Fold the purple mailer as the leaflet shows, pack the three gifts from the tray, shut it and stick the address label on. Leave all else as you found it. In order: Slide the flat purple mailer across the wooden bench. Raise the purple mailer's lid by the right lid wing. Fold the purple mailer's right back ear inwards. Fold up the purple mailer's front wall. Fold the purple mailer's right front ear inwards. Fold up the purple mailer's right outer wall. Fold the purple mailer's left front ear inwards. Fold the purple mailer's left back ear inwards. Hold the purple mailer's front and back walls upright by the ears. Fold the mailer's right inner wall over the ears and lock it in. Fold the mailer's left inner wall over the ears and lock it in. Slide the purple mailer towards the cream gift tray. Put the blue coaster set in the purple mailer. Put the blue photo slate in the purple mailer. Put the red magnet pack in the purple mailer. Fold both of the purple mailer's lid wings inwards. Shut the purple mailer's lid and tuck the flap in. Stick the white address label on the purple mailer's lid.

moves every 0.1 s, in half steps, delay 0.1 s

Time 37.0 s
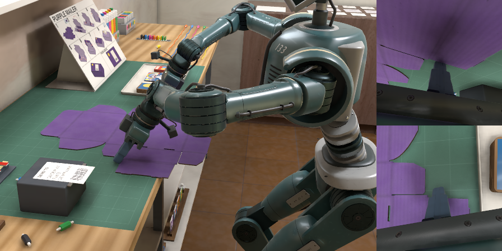C524 R476650630448586498497500600000e553585685 L458649528446584498505500400000e511586460

R485482501496490501500 L499472509500502500500
R469462503493478509500e515488507 L503446520500504500500
R455462506489468517500e520490510 L516450543501506502500
R455484504488462519500e519508510 L533478562501508502540
R453498504487460522500e513520508 L542496574501508502540
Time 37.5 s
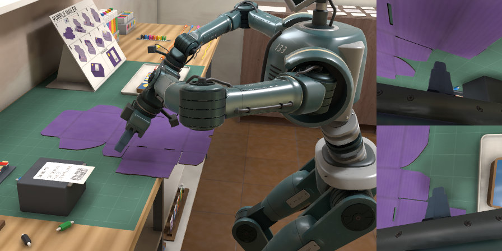C524 R471644630444582487483504598000e556584687 L459642532446584499502500400000e510583461

R455500504487460522500e511518507 L542496576501508504540
R457500505489460521500 L544500574501508504540
R457498505489460523500 L543498572499510503540
R459498504489460523500e492558495 L543498572499510503540
R460500506489460523500 L544498574501508502540
